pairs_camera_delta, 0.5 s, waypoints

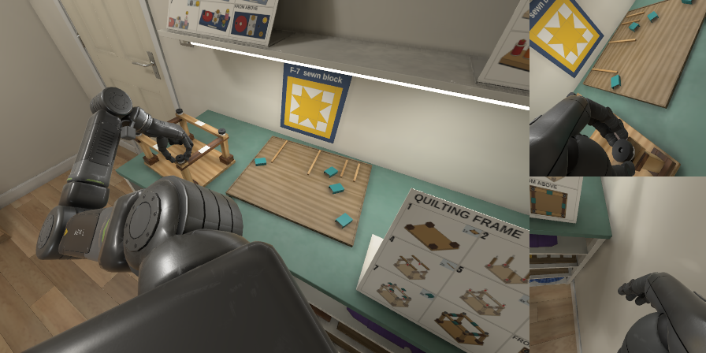R 432 488 103, -24 73 64, 92 -4 39, 96, tips 15 -12 123, 21 106 124, 4 106 125, -13 107 122, -28 104 102. L -274 -63 687, 0 70 72, -88 34 -33, 26, tips 16 -26 125, 24 -67 126, 6 -67 126, -10 -41 57, -22 -41 52. Base. Head 62 46. Camera 618, 0 -70 -72

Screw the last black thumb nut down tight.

R: position x=+1 y=+1 z=+0 rotation rx=+0.1 ry=-0.1 rz=+0.1 | L: position x=+1 y=+0 z=-1 rotation rx=-0.2 ry=-43.8 rz=-45.1 grip=+6 thumb thumb_x=+0 thumb_y=+3 thumb_z=+0 index index_x=-1 index_y=-4 index_z=+0 middle middle_x=+0 middle_y=-3 middle_z=+0 ring ring_x=+0 ring_y=+0 ring_z=+6 little little_x=+0 little_y=+0 little_z=+6 | base forward=+0 left=+0 turn_left=+0.0
